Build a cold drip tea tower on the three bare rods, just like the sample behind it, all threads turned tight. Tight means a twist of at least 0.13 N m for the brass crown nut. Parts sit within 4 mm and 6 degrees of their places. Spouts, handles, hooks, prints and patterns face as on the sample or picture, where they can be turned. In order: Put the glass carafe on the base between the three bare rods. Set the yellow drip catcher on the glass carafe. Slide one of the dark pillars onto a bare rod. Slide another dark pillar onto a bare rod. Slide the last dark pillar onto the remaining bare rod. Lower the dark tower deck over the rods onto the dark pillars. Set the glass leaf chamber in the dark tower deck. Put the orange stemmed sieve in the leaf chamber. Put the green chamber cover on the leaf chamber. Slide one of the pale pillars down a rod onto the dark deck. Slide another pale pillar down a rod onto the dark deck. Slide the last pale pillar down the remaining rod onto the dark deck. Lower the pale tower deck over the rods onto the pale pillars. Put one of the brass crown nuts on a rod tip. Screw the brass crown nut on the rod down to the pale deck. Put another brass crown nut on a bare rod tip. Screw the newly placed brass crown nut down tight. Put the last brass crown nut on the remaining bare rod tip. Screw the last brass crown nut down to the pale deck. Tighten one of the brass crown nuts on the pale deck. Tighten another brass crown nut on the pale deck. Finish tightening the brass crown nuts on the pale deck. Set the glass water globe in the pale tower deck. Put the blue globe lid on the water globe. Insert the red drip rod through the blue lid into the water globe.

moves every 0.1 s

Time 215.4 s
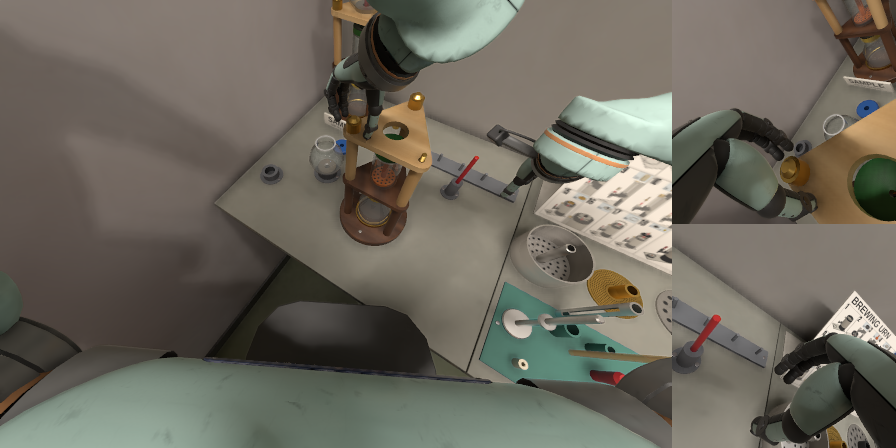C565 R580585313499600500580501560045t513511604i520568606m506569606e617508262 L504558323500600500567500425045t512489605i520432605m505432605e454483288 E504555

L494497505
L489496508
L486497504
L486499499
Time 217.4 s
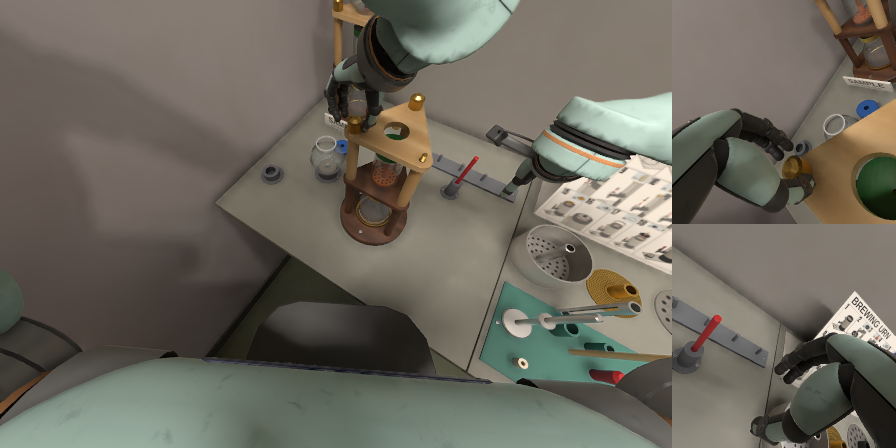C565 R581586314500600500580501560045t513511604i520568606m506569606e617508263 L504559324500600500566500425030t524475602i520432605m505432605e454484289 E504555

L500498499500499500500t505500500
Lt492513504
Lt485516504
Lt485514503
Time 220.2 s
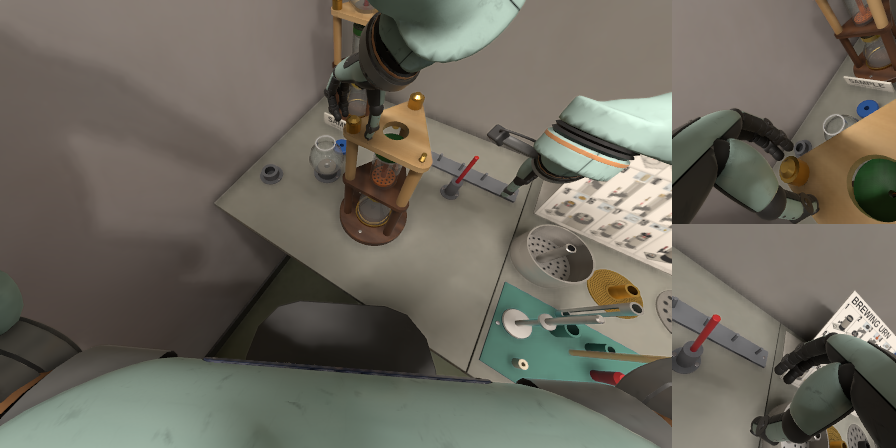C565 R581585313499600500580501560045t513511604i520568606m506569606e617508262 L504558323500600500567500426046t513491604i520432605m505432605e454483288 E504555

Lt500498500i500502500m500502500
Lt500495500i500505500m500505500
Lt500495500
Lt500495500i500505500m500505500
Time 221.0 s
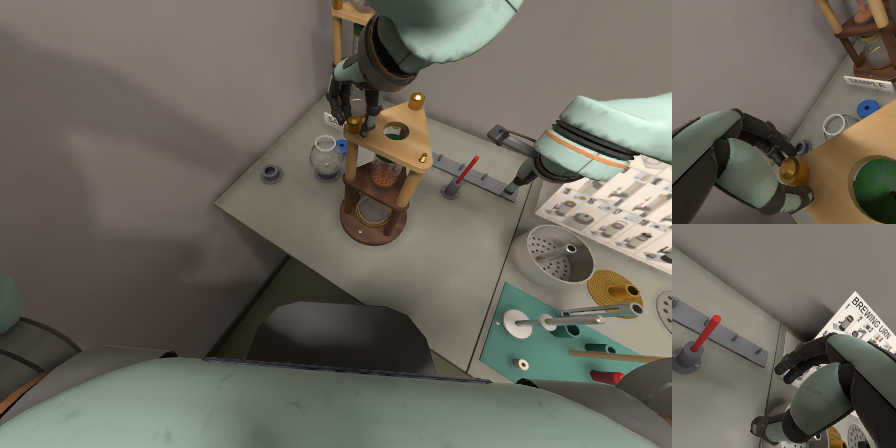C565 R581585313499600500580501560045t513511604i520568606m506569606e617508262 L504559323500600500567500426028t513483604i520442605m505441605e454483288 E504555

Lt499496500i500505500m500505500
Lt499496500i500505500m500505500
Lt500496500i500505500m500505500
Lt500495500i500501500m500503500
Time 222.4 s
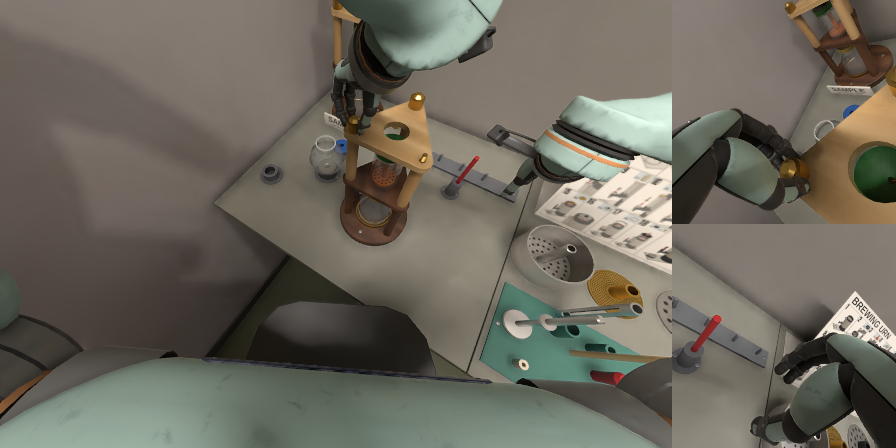C565 R581585313500600500580501560045t513511604i520568606m506569606e617508262 L504559323500600500553500416015t514476604i519447605m504449605e449484290 E504555

L499499499500512500500
L500498499499512500500t499473489i498516494m500512494
L500498499500512500500e485509510
L499499499500508499500
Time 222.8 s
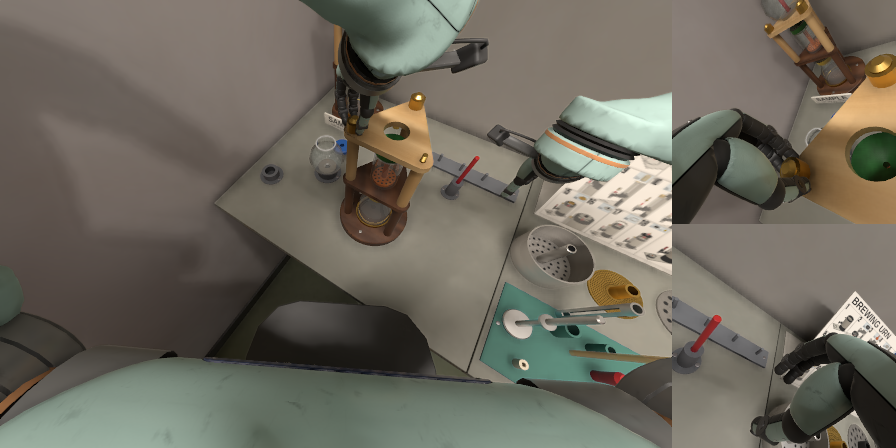C565 R581585313499600500580501560045t513511604i520568606m506569606e617508261 L504559323500600500537500407015t515476604i519447606m504449605e444486293 E504555

hold
L499498498500501500500
Lt497474489
Lt498472488i498517494m501513494
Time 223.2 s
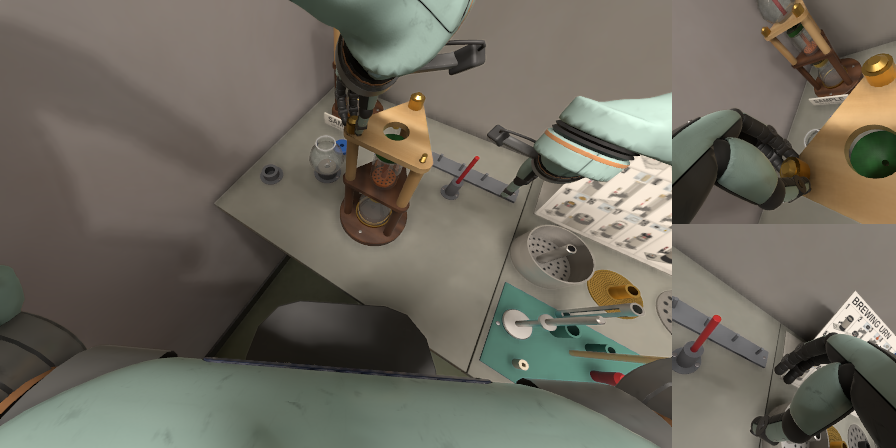C565 R581585313499600500580501560045t513511604i520568606m506569606e617508261 L504559323500600500534500406015t515476604i519447606m504449605e442487294 E504555

L499499499500505500500t500463481i498522491m500517491
L499499499500512500500t500462480i497522490m500518490
L500499498500515499500t500462479i499523489
L501499498500515499500
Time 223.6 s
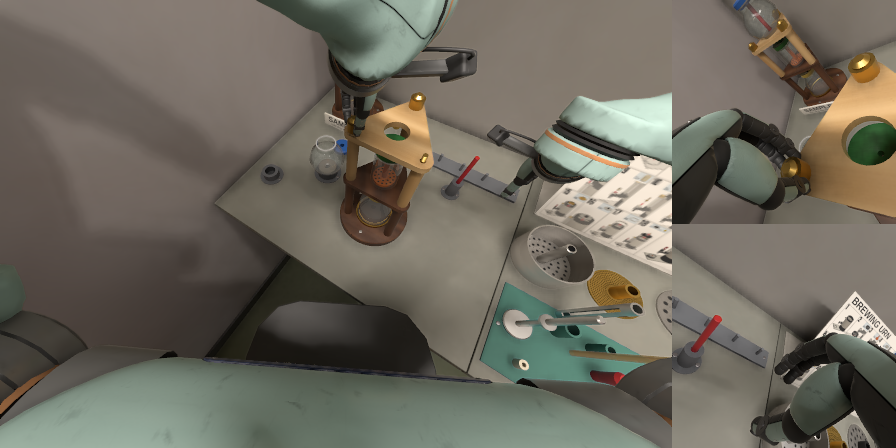C565 R581585313500600500580501560045t513511604i520568606m506569606e618508261 L504559323500600500518500402015t514476604i521448605m506448605e438489295 E504555

L500499498500515500500i495520491m498519489
L499499498499515500500
L499499498499511500500
Lt499463480i498522490
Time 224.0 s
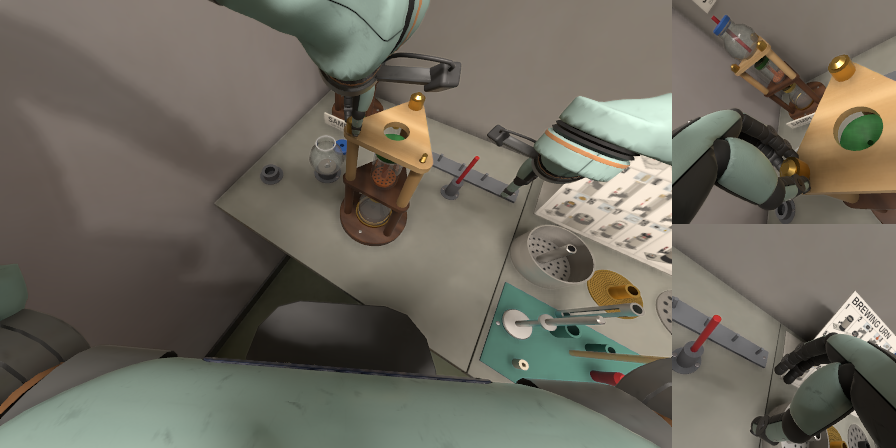C565 R581585313499600500580501560045t513511604i520568606m506569606e617508261 L504559323500600500501500400015t515475604i519447606m504448605e432493298 E504555

hold
hold
L499499499500506500500
L499499499500512500500i499524489
L499499499499514499500
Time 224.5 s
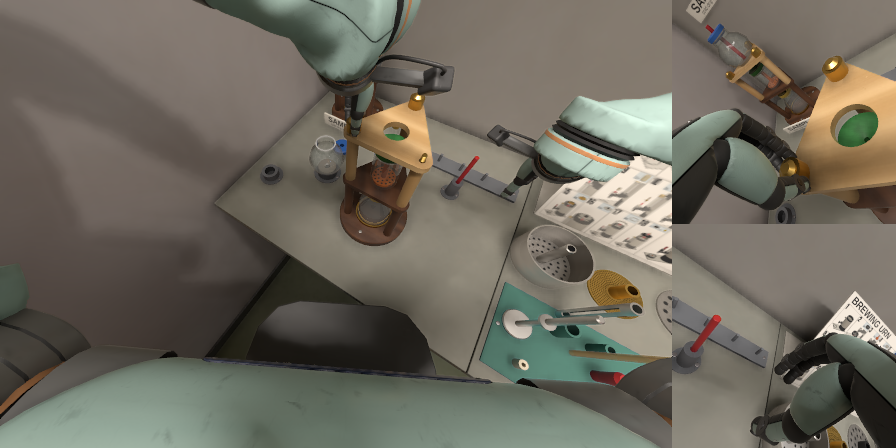C565 R581585313499600500580501560045t513511604i520568606m506569606e617508262 L504559323499600500492500400015t515475604i518447606m504449605e429495299 E504555

L499499499499514499500t497463480i499523490
L499499498500514500500
L499499498500513500500
L499498499500509500500
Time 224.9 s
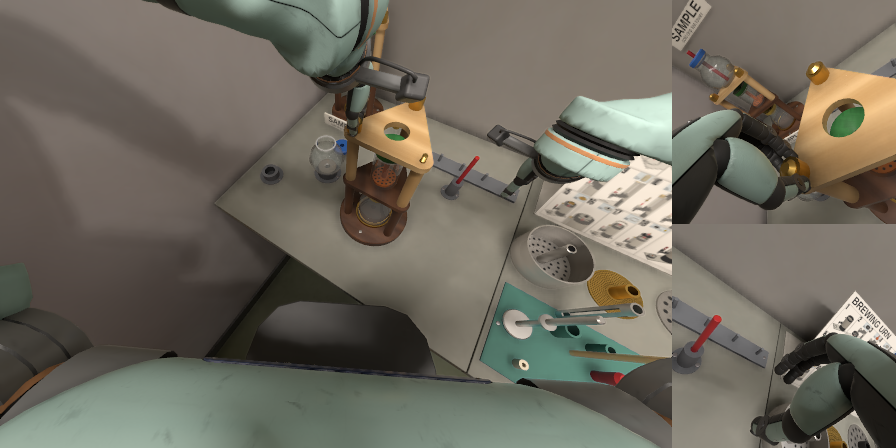C565 R581585313499600500580501560045t513511604i520568606m506569606e617508261 L504559323500600500472500404015t515475604i518447606m504449605e424499301 E504555

Lt495463480
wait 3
Lt494463480
L499498498
Lt493463480
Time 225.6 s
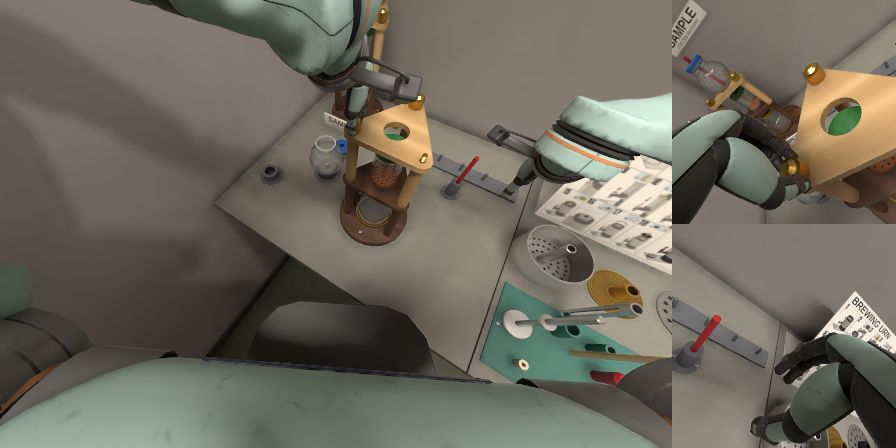C565 R581585313499600500580501560045t513511604i520568606m506569606e617508261 L504559323500600500470500405015t516475604i518447606m504449605e423500301 E504555

hold
hold
L499498498500507500500
L499498498499513500500
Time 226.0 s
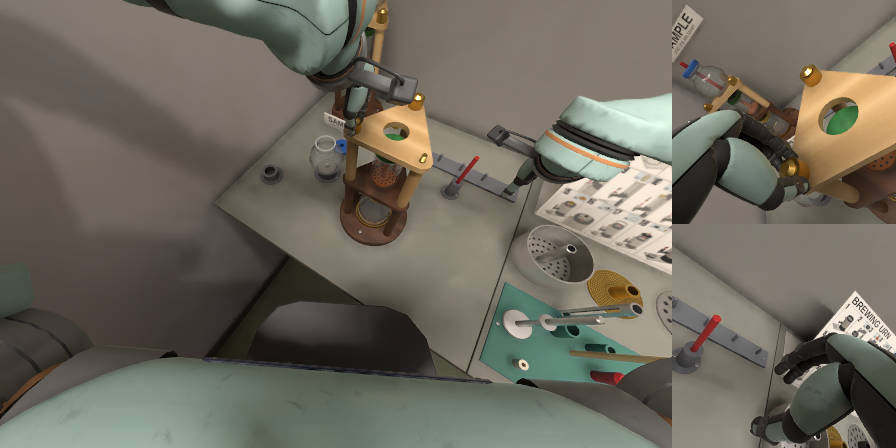C565 R581585313499600500580501560045t513511604i520568606m506569606e617508261 L504559323500600500464500407015t514475604i518447606m503448605e422501301 E504555

L499498498499515500500
L499498498500514500500
L499498498500509499500
Lt494464480
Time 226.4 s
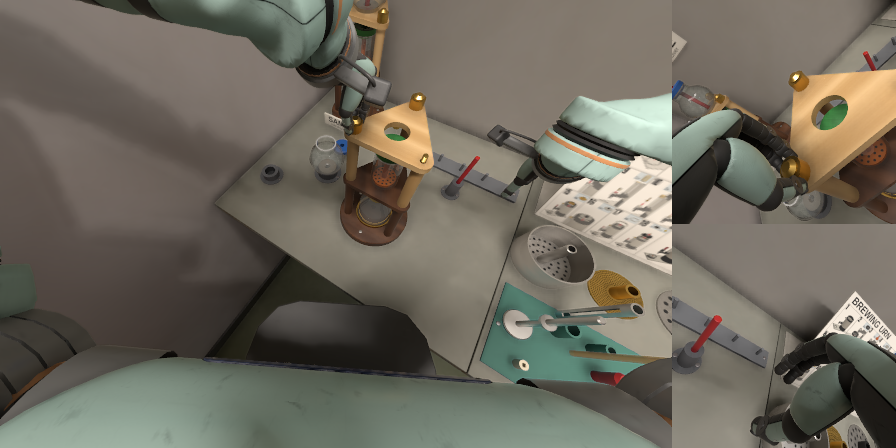C565 R581585313500600500580501560045t513511604i520568606m506569606e618508261 L504559323500600500451500413015t513475604i518446606m503449605e418505302 E504555

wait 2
Lt496480493i500513496m501510496
Lt501500500i500501500m500501500
Lt501501500i500499500m500499500
Lt501501500i499499500m500498500
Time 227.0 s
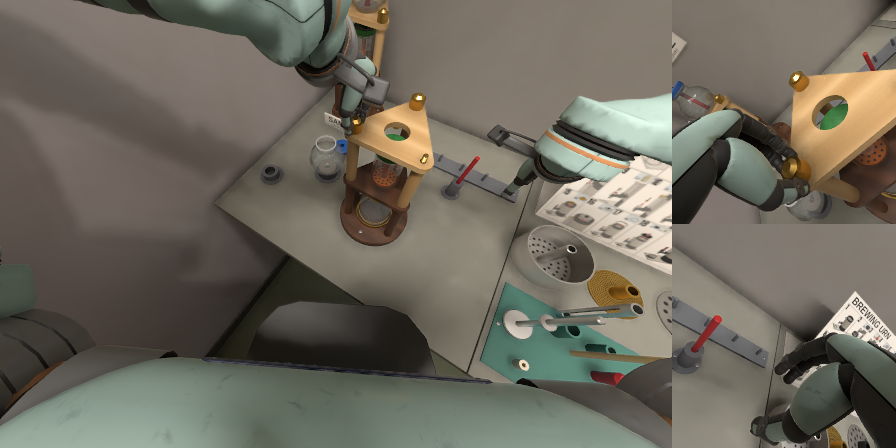C565 R581585313500600500580500560045t513511604i520568606m506569606e618508261 L504558323500600500450500413018t513477604i518444606m503448606e418505302 E504555

Lt499501500i499499500m500497500
Lt499502500i500498500m500497500
Lt499508500i501493499m500490500
Lt500507500i502492498m501488499
Li502495499m502491499
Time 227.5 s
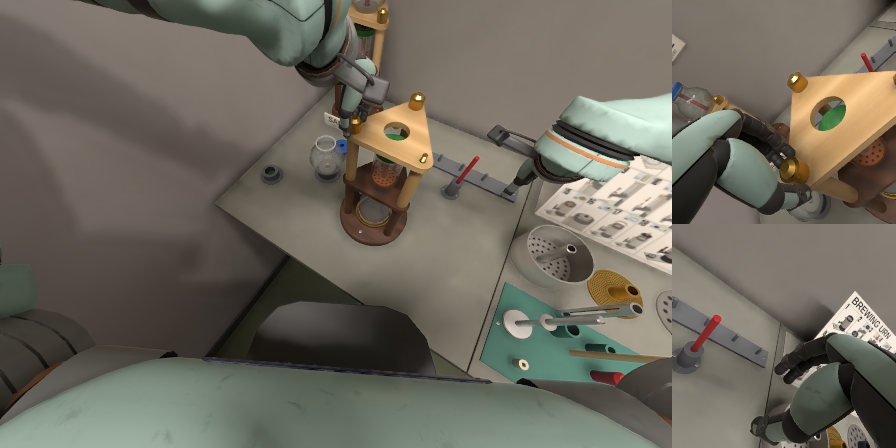C565 R581585313500600500580501560045t513511604i520568606m506569606e617508261 L504558323500600500450500413031t512483604i518438606m503439605e417505302 E504555

Lm502497500
hold
hold
L499495499m500501500
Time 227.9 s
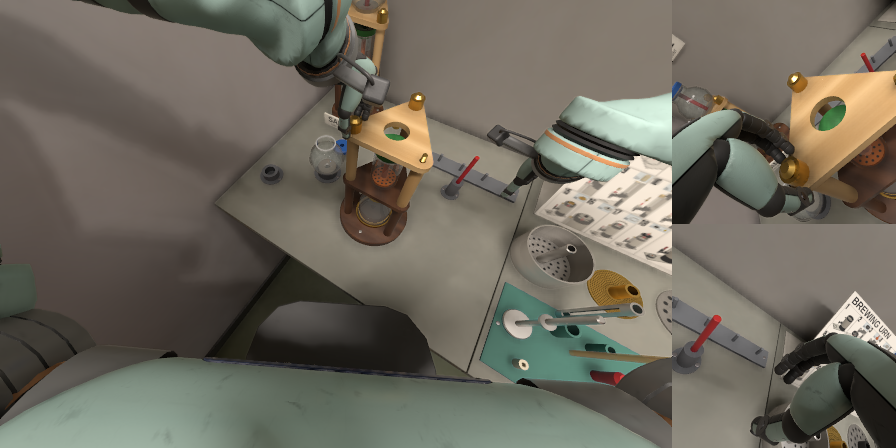C565 R581585313500600500580501560045t513511604i520568606m506569606e617508261 L504558323500600500450500413036t513485604i520436605m505436605e417505302 E504555

L499488499i500501500
L499483499
L499482499
L499487499
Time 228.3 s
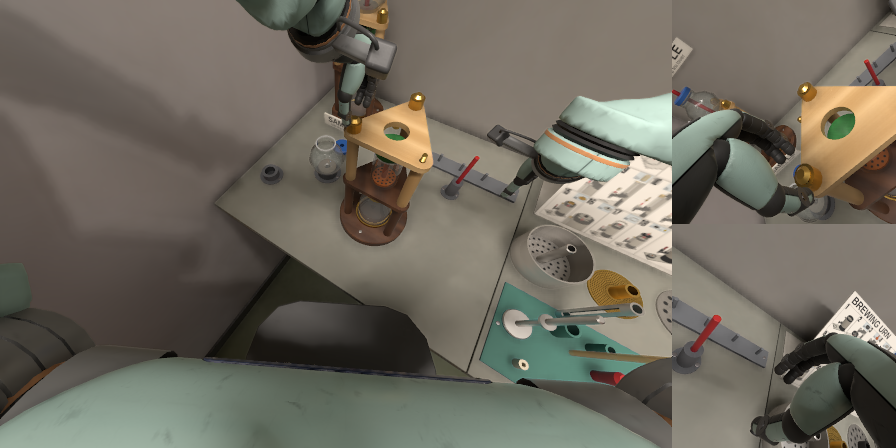C565 R581585313500600500580501560045t513511604i520568606m506569606e617508262 L504552323500600500450500413035t513485604i520437605m505437605e417502300 E504555

L499493499
hold
hold
hold
hold
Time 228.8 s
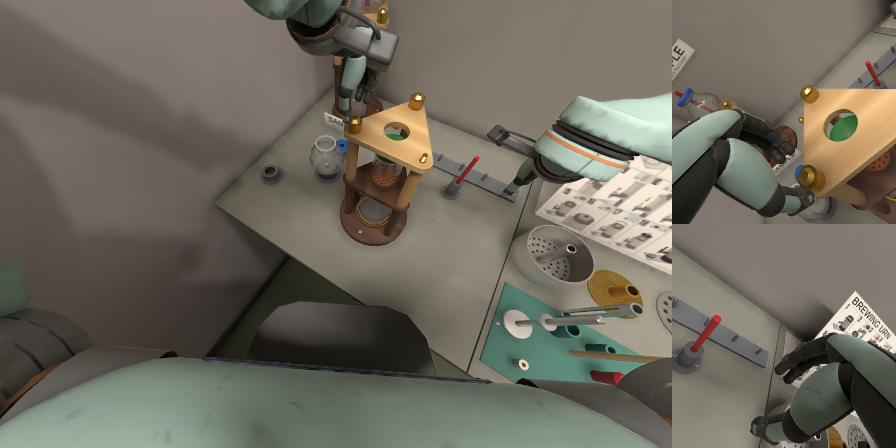C565 R581585313500600500580501560045t513511604i520568606m506569606e617508262 L504551323500600500450500413035t513485604i520437605m505437605e417502300 E504555

R497498507501500500500t500503500i500497500m500497500 L499495505500499500500
R495498517502499500500t500505500i500495500m500494500 L498492514500497500500
R493500530503498501500 L496497527500495500500
R491503540504497502500t500510498i499495499m499495498 L495504537501493500500
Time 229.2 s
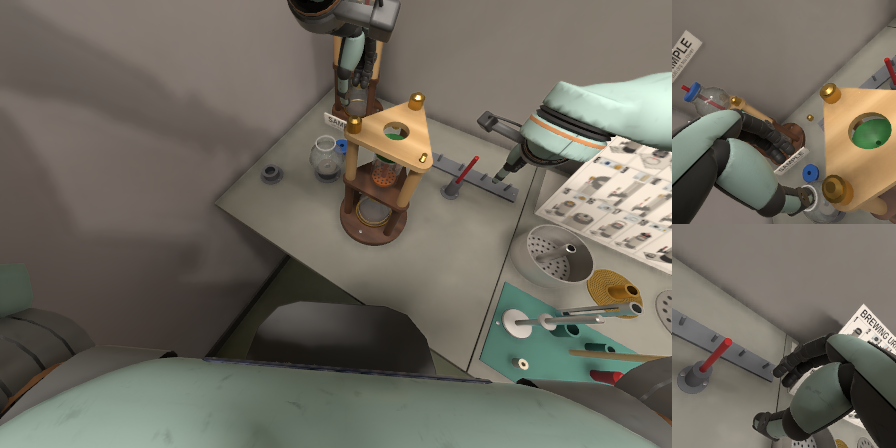C565 R578586324498600503579500562036t513515604i520564606m506563606e615508267 L503550333500600500455500411035t513485604i520437605m505437605e418503301 E504555

R489506544505496503500t500501500i500498500m500499500 L496513541501492500500
R488509546506496503500 L496520542500492500500
R489511546506496502500t500497501i500501500 L496521542501491500500
R488513546506496502500 L495520542501491500500
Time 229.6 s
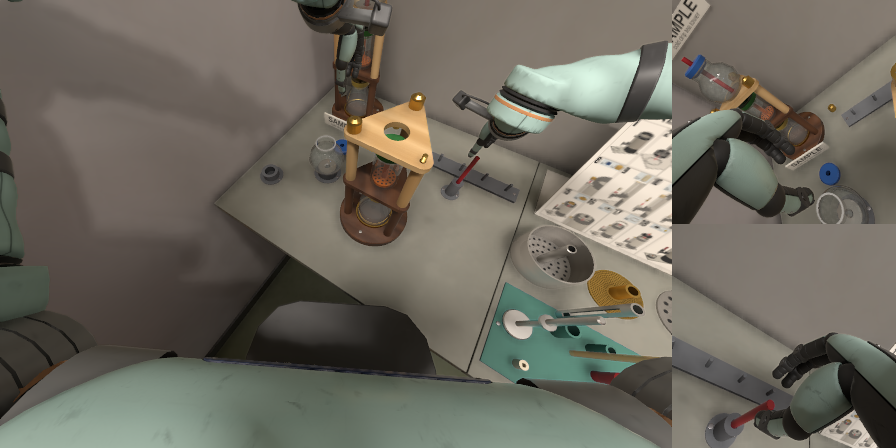C565 R573591344494599509575498566034t513516604i520563605m506563606e608512278 L501559351500600499467499406035t513485604i520437605m505437605e422510305 E504555

R487514545506496503500 L494519539501492500500
R487514545507496503500 L493518534501493499500
R487514545507496503500 L494515524501494499500
R485514545507495504500 L497511514501496500500
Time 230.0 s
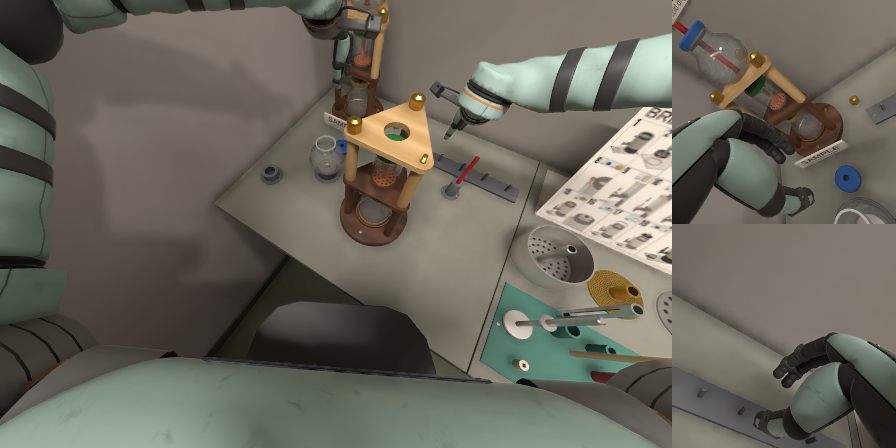C565 R567598365489598517571496570035t513516605i520563605m506563606e601521289 L499567365500600499477499403035t513485604i520437605m505437605e426517309 E504555

R483514544508495504500 L498505506
R482514542509495504500
R481515542510494505500
R479516541510493505500
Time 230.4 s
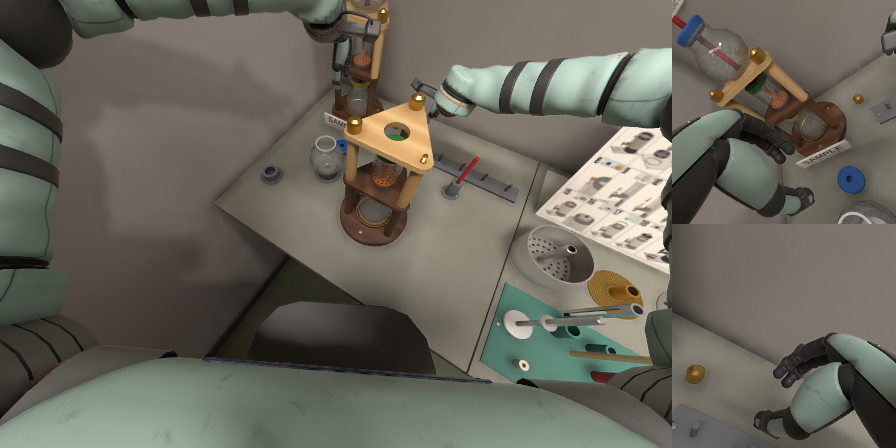C565 R559605385480594527566492575035t513516605i520563605m506563606e592533297 L499568366500600500477500403035t513485604i520437605m505437605e426518309 E504555

R478517540510493506500
R478518539510494507500
R479519535509494506500
R482518529508494505500
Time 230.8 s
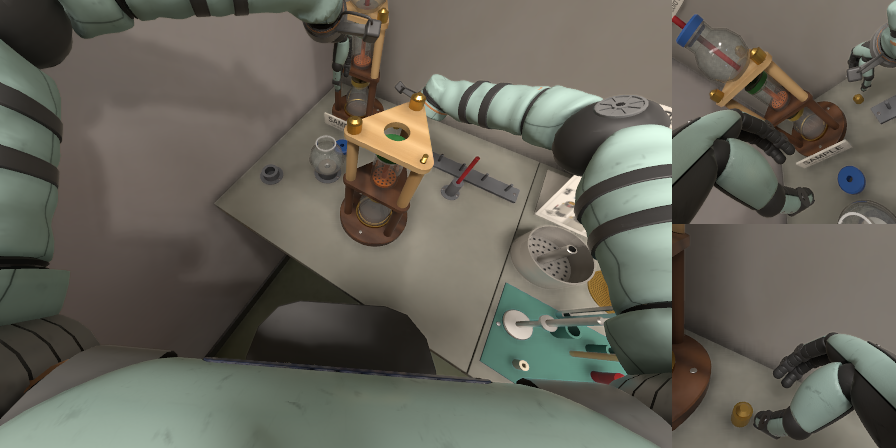C565 R549614402469588535559489580035t513516605i520563605m506563606e579549303 L499568366500600500477500403035t513485604i520437605m505437605e426518309 E504555

R489516518506496504500
R494513507 L500498498
R498507501
R500500499502500500500
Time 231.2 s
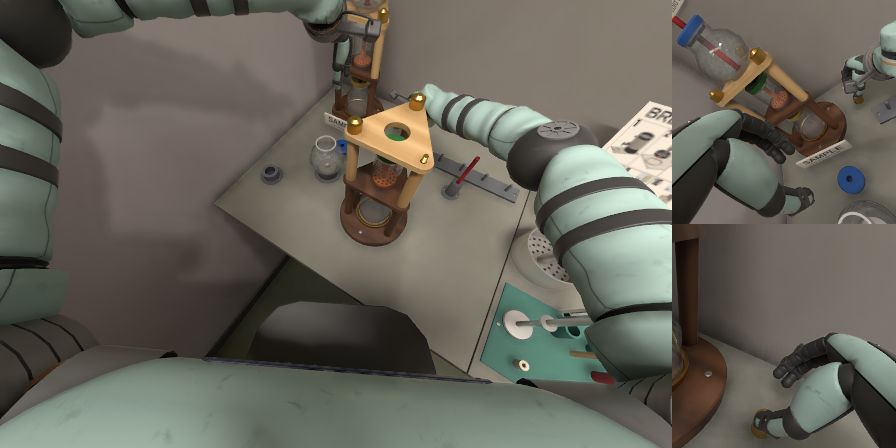C565 R547619406466586538557487581035t513516605i520563605m506563606e570558303 L499568366500600500477500403035t513485604i520437605m505437605e427518309 E504555

R500498498
hold
hold
hold
R500498496
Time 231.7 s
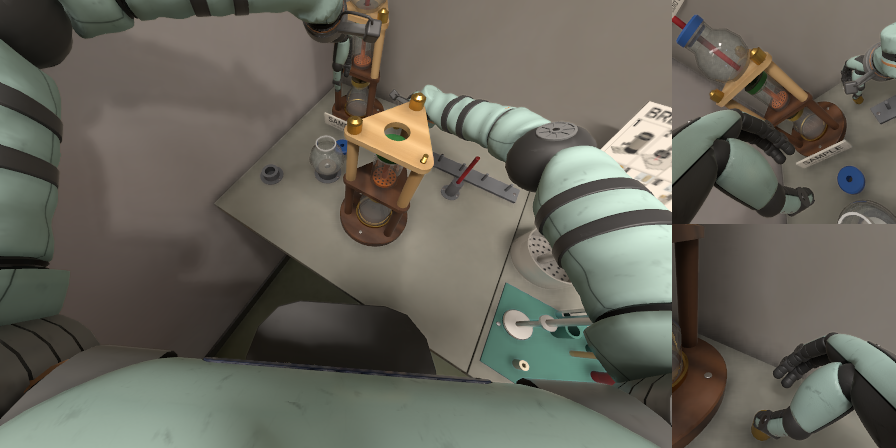C565 R547619406466586539557487581035t513516605i520563605m506563606e570558303 L499568366500600500477500403035t513485604i520437605m505437605e427518309 E504555

R500497495
R500497496
hold
hold
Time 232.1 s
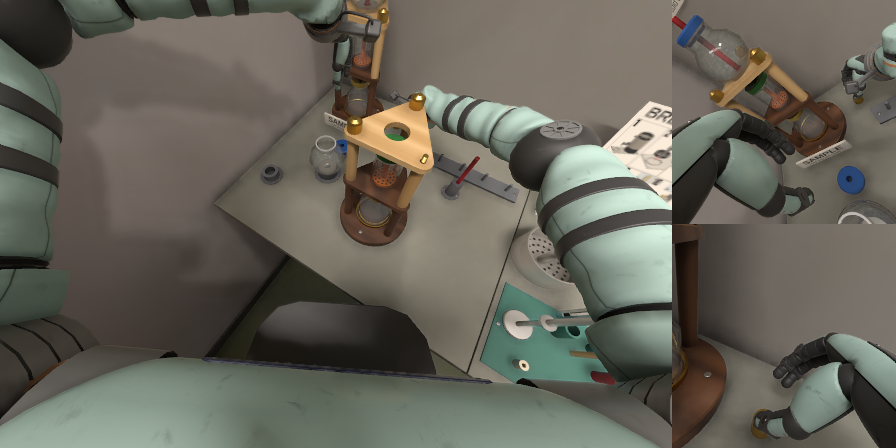C565 R547619406466586539557486581035t513516605i520563605m506563606e571558303 L499568366500600500477500403035t513485604i520437605m505437605e426518309 E504555

R499505497
R498512497
R499515497
R499515497500500500500
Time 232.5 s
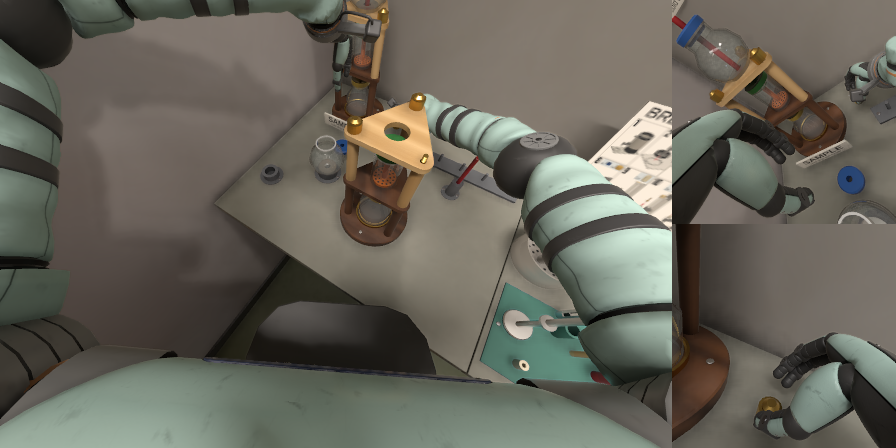C565 R547624406466586539557487581035t513516605i520563605m506563606e567562303 L499568366500600500477500403035t513485604i520437605m505437605e427518309 E504555

R500512497
R500507497500500500500
R500503497
hold
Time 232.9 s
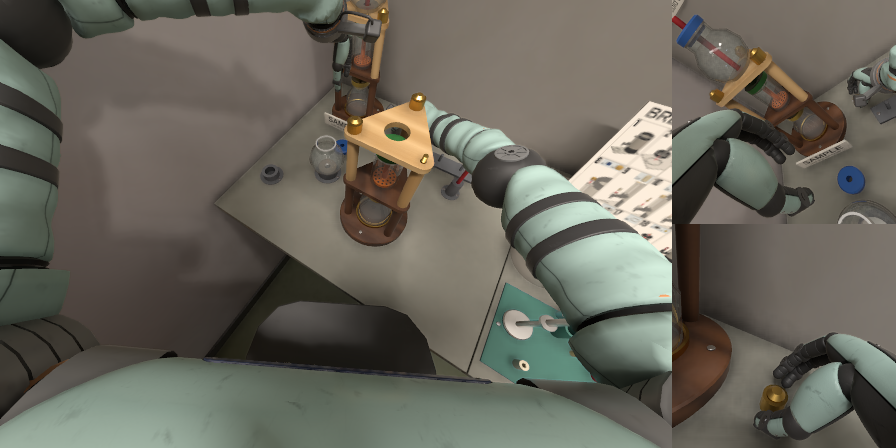C565 R547629406465586538557487581035t513516605i520563605m506563606e561567302 L499568366500600500477500403035t513485604i520437605m505437605e427518309 E504555

hold
hold
hold
R500497495t500504500i500498500m500496500
R500497494t500506500i500495500m500494500
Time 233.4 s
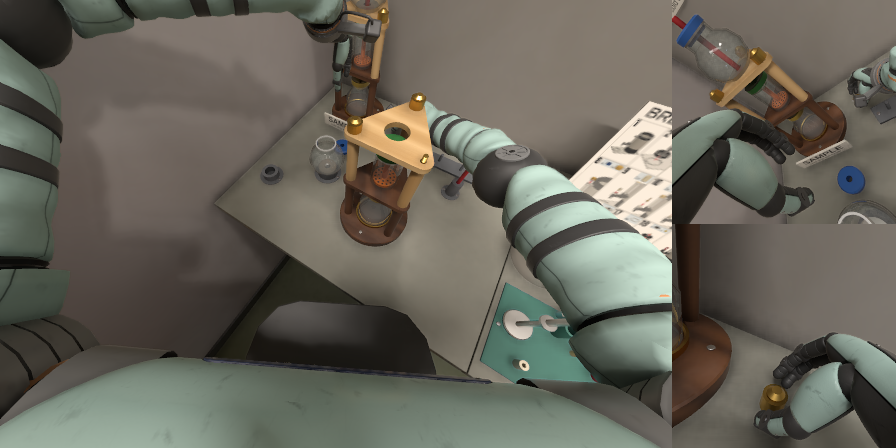C565 R547629406465586538557487581032t513517605i520562605m506561606e561567302 L499568366500600500477500403035t513485604i520437605m505437605e427518309 E504555

Rm500494499
Rt500505500i500496500m500494499
Rt500505500i500496500m500494500
R500497496i500496500
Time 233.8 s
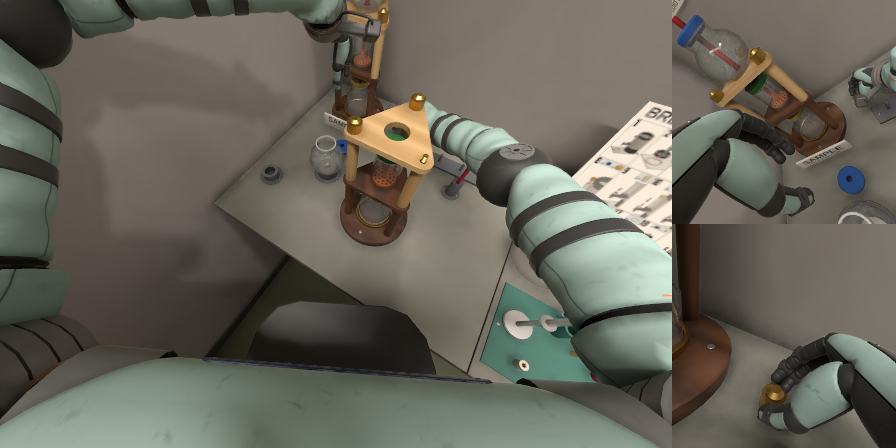C565 R547629406465586538557487581021t513522605i520557605m506555606e563566302 L499568366500600500477500403035t513485604i520437605m505437605e427518309 E504555

Rt500499500i500496500m499500500
Ri500495500
Rt500502499i500499500m500499499
Rt500508498i500499499m500495499
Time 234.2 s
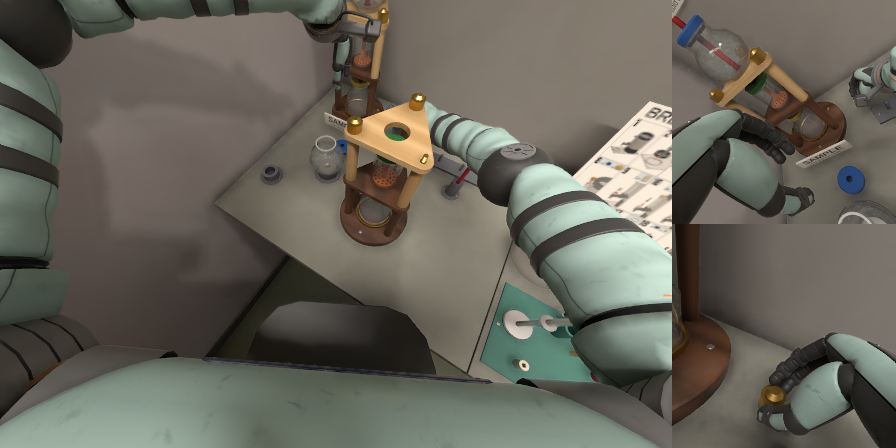C565 R547629406465586538557487581020t513521605i520554606m505555605e563566302 L499568366500600500477500403035t513485604i520437605m505437605e427518309 E504555

Rt501512497i500499499m500494498
R500496496t501509498m500495499
R500489496t501509498i499497499
R500480496t501510498i499496499m500494498
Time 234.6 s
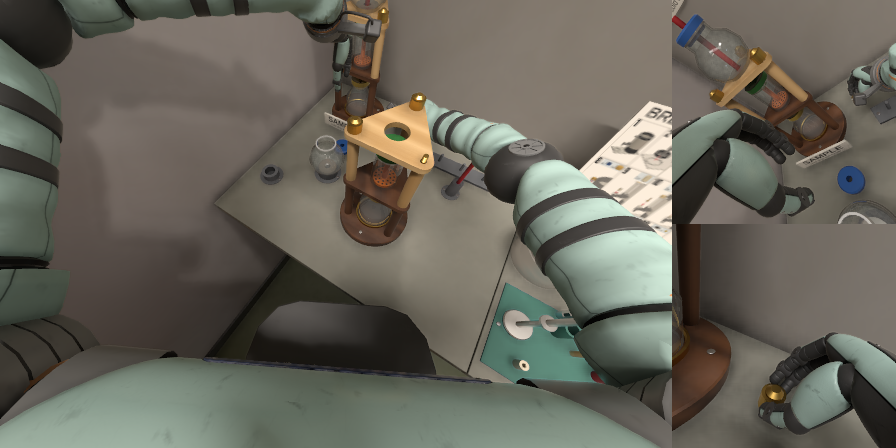C565 R547626405465586538557487581018t513524604i520555605m505554606e565564302 L499568366500600500477500403035t513485604i520437605m505437605e427518309 E504555

R502470494
R503461490500501500500
R505454483500503500500t500511497i499495499m499493497
R507450477500505500500t500513497m499492497
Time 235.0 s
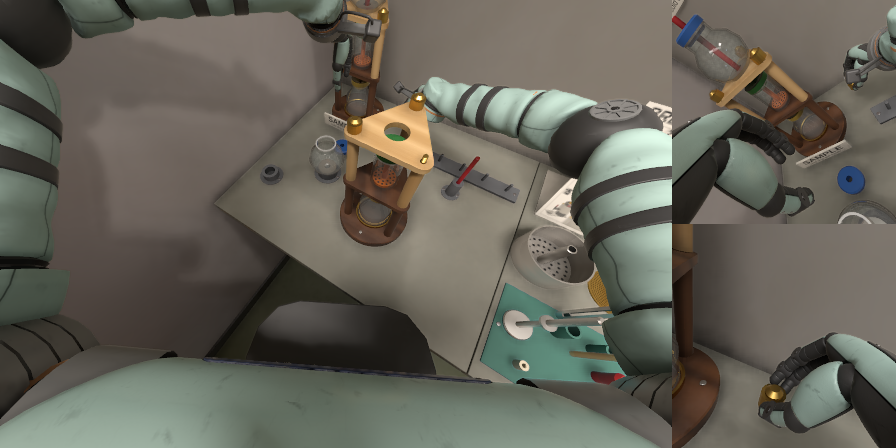C565 R548612402466586540559486579017t513524604i520554605m505554606e578550303 L499568366500600500477500403035t513485604i520437605m505437605e426518309 E504555

R508450473499506500500t500513496
R508453470499506500500t500513496m500491496
R508455467499506500500i500495499
R509457464499507500500
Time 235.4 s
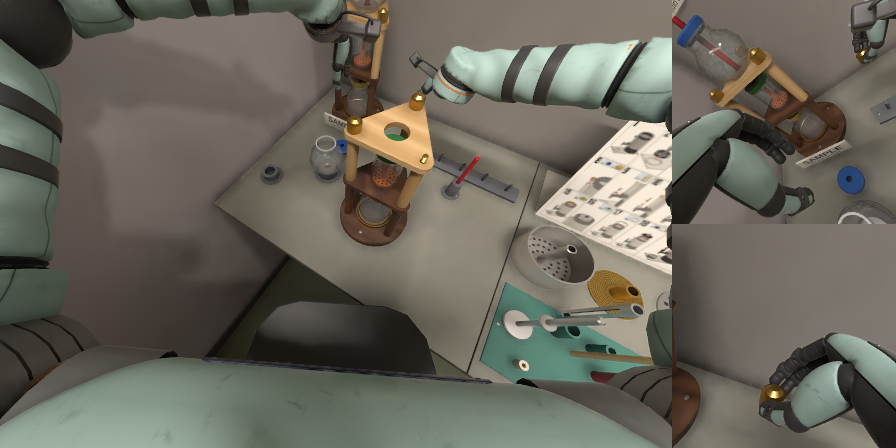C565 R553589388471585543568487573016t513525604i520553605m505554606e592532297 L499568366500600500477500403035t513485604i520437605m505437605e426518309 E504555

R508458462499508500500
R506460461499508500500
R505462459499508500500
R503464457499508500500
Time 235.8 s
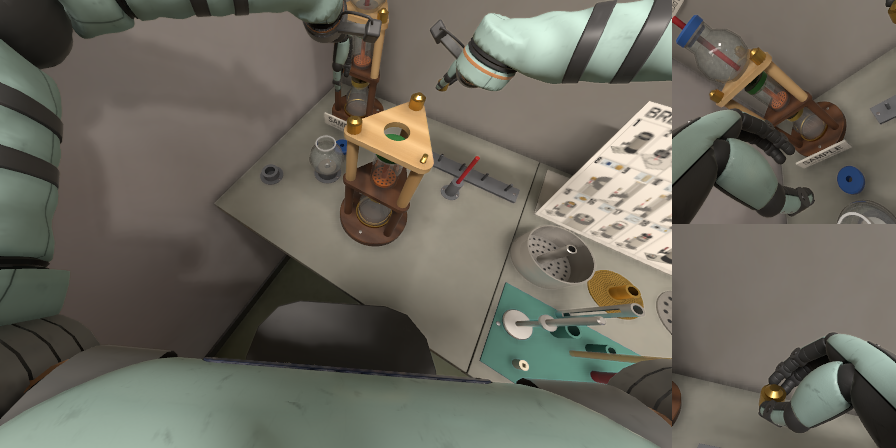C565 R556572370476585546576487564015t513525604i520553605m505554605e600517288 L499568366500600500477500403035t513485604i520437605m505437605e426518309 E504555

R500466455499509500500
R497468454499509499500
R493471453499509499500
R489474452499510500500e493473488
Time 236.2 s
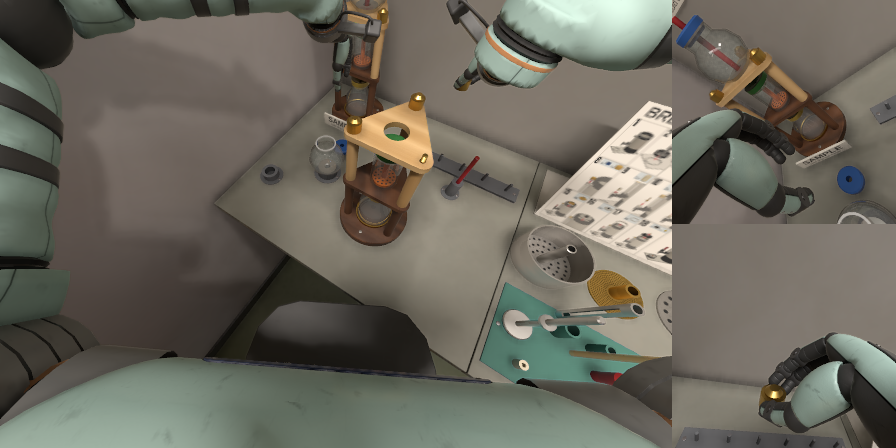C565 R554559350483585549584487553015t513525604i520553605m505554605e603506280 L499568366500600500477500403035t513485604i520437605m505437605e426518310 E504555

R484477452499511500500
R480480452499511499500
R475484452499511499500
R472488452499512500500
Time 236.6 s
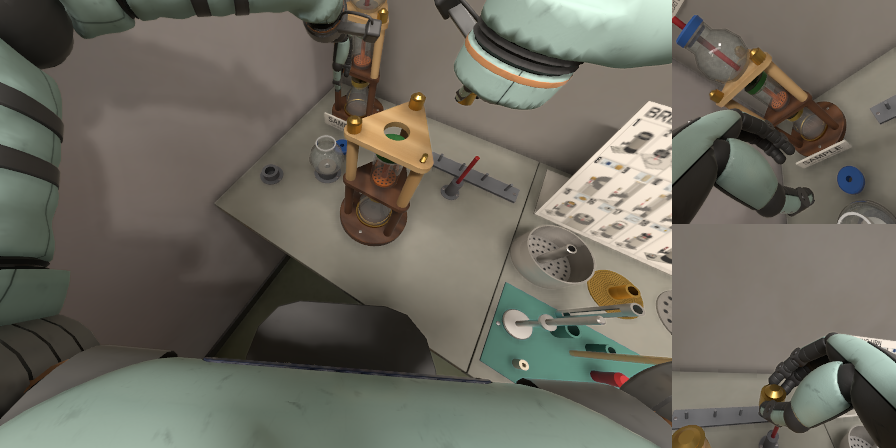C565 R546552329491585552592487538015t513525604i520553605m505554605e595494277 L499568366500600500477500403035t513485604i520437605m505437605e427518310 E504555

R469491453499512500500
R467493455499512500500
R468497459499511500500
R472501465499510500500
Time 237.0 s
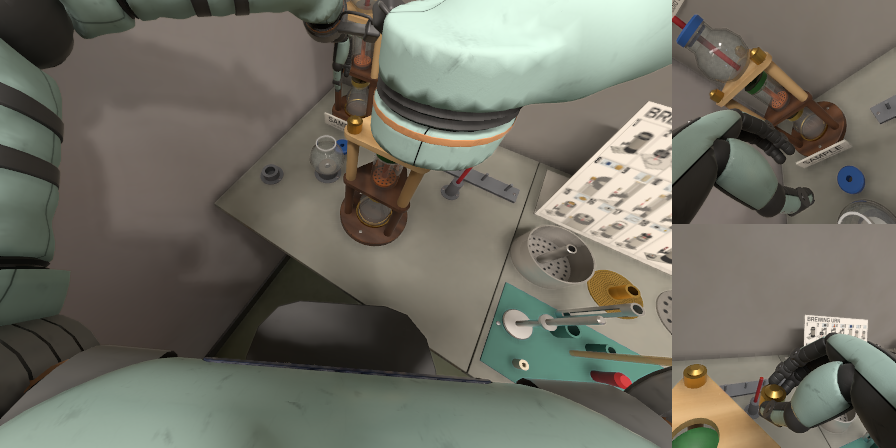C565 R533550311500585553597487522015t513525604i520553605m505554605e577486281 L499568366500600500477500403035t513485604i520437605m505437605e427518310 E504555

R481505477499507500500
R489508487
R495506493498501500500
R499501497499501500500
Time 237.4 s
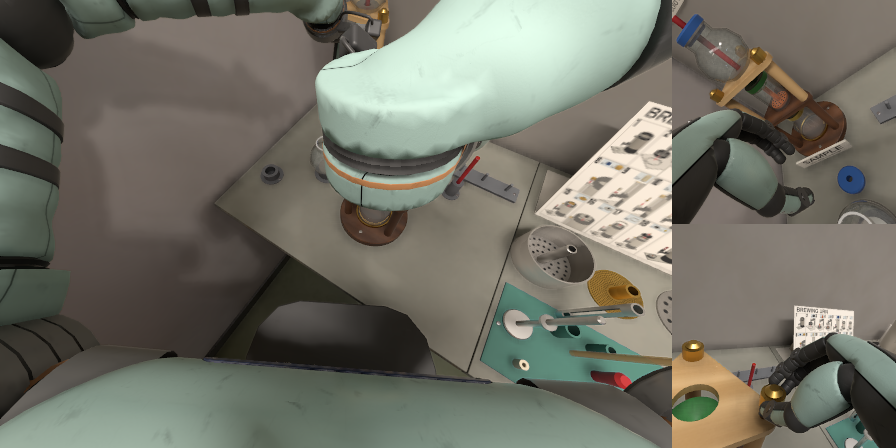C565 R529553305503586552598487517015t513525604i520553605m505554605e568486284 L499568366500600500477500403035t513485604i520437605m505437605e427518310 E504555

R500499499
hold
hold
Rt499512497
R500499500
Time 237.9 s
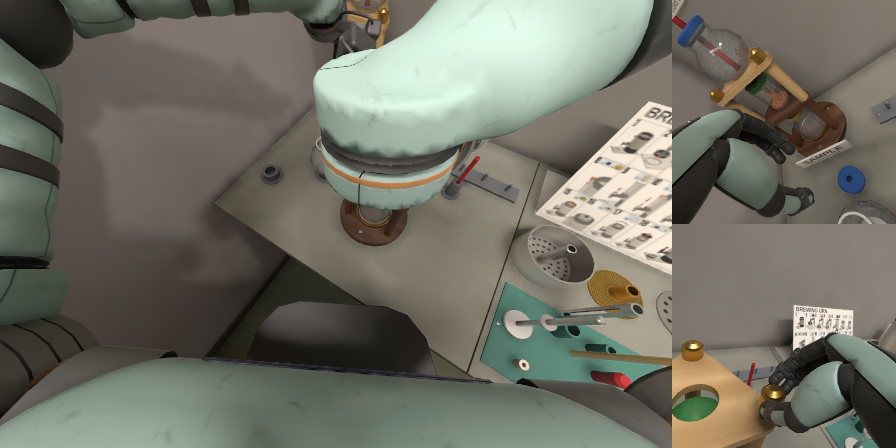C565 R529553306503586552598487517015t513525604i520552605m505554605e568486285 L499568366500600500477500403035t513485604i520437605m505437605e427518310 E504555

hold
hold
R500499499
hold
hold
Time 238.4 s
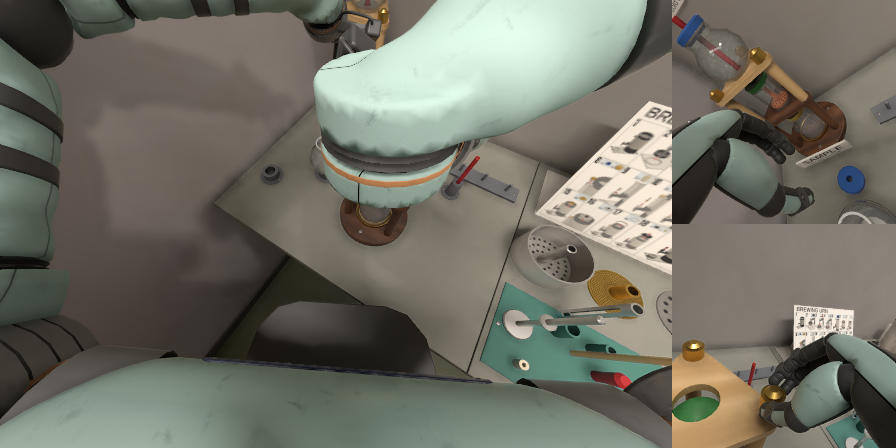C565 R529553306503586552598487517015t513524605i520552605m505553605e568487285 L499568366500600500477500403035t513485604i520437605m505437605e427518310 E504555

R500499499503500501500
R500499498505500501500
R500499498506500501500e496498499
R500499498505500502500
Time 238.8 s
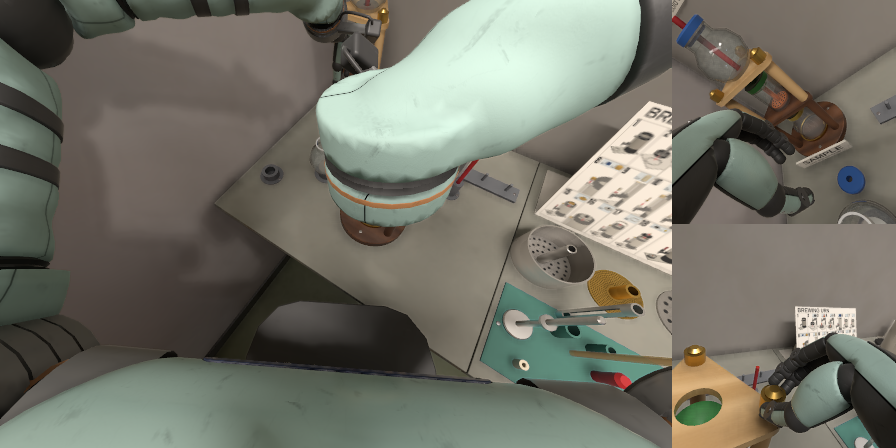C565 R529554306501582558598488516015t512524605i520552605m505553605e567486285 L499568366500600500477500403035t513485604i520437605m505437605e427518310 E504555

R500498498503500501500
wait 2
R500499499
hold
R500501499501500499500
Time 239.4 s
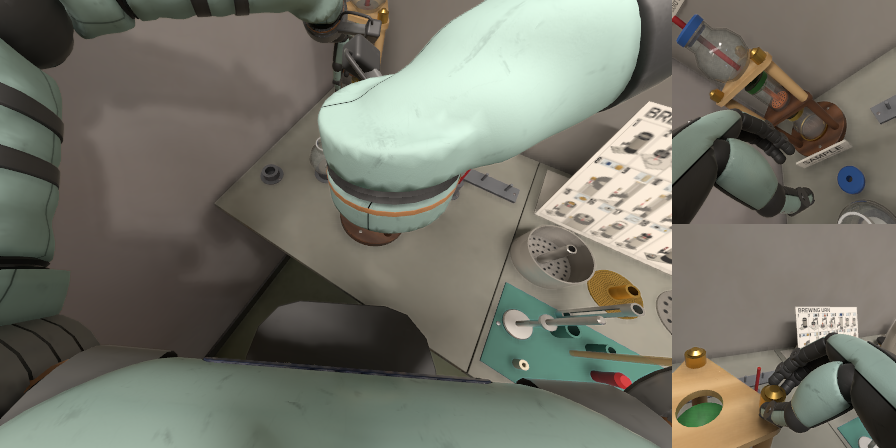C565 R529553306501581559598488516015t512524605i520552605m505553605e566486284 L499568366500600500477500403035t513485604i520437605m505437605e427518310 E504555

R500503499502500498500
R500504498
R500504498
R501504499
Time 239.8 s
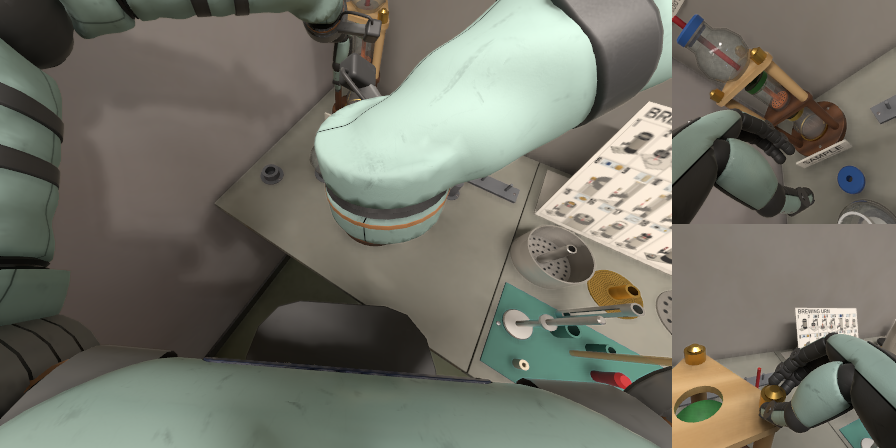C565 R529556306502580560598486515015t512524605i520552605m505553605e564487286 L499568366500600500477500403035t513485604i520437605m505437605e427518310 E504555

R501503499500501500500
R500501499500507500500
R499500499500514500500t501515495i499499499
R499500499500517500500e485500502
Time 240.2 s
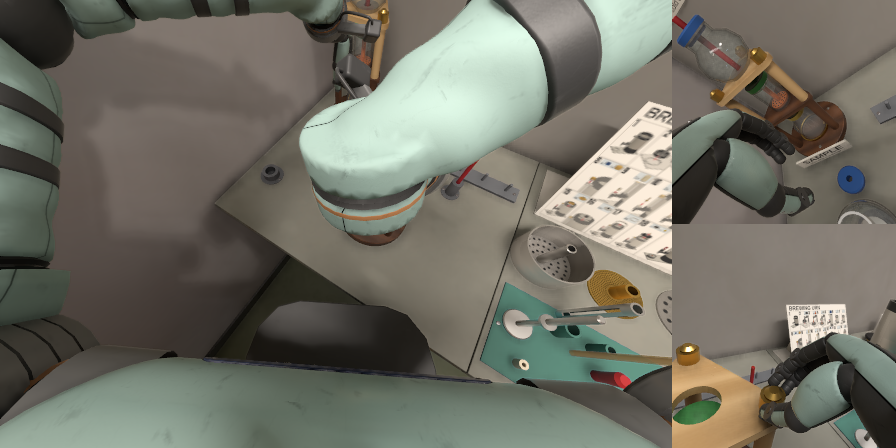C565 R529557306509580560599486505015t512524605i520551605m505553605e561488287 L499568366500600500477500403035t513485604i520437605m505437605e427518310 E504555

R499500500500517500500
R499500499500517500500e487501501
R500499500500517501500
R500499500500517501500t501513496i499497499m500491496
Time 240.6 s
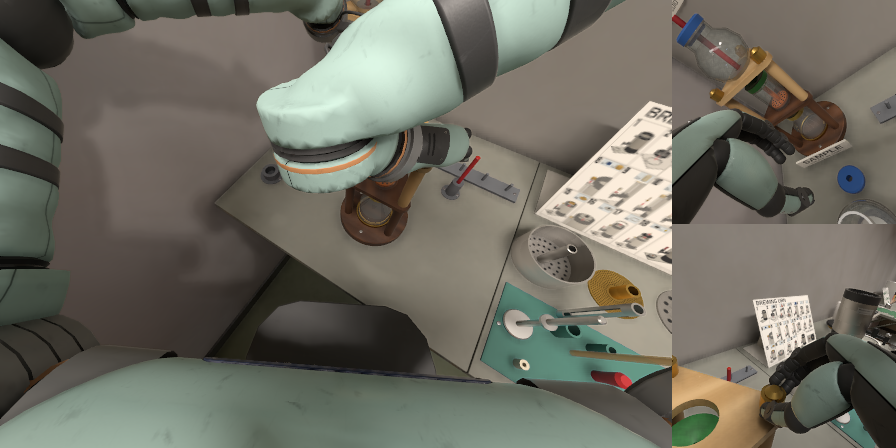C565 R528556306524580556597486479015t512524604i520552604m505553605e555487287 L499568366500600500477500403035t513485604i520437605m505437605e427518310 E504555

R500500500500517500500
R499500500500517500500e488501501
R499499500501517500500
R500499500501517500500e490501500
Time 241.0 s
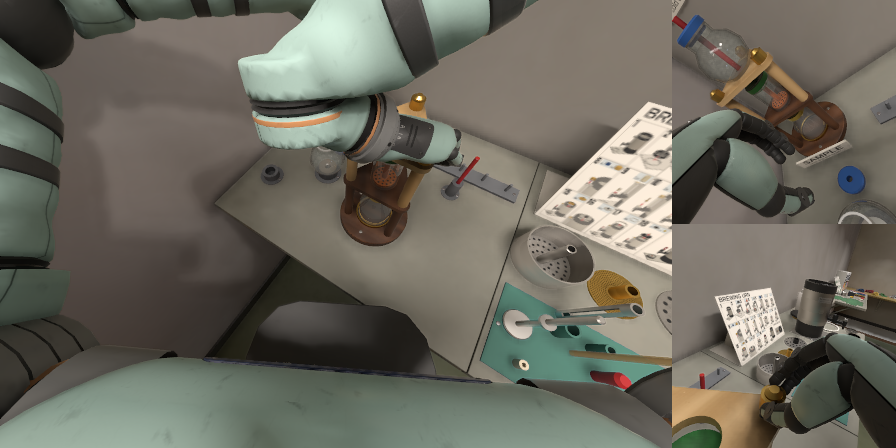C565 R528557306536580549589485458015t512524604i520552604m505553605e550489288 L499568366500600500477500403035t513485604i520437605m505437605e427518310 E504555

R500500500500517500500
R499499500500517501500e491503501
R500499501500517501500
R500499501500516500500e492504502
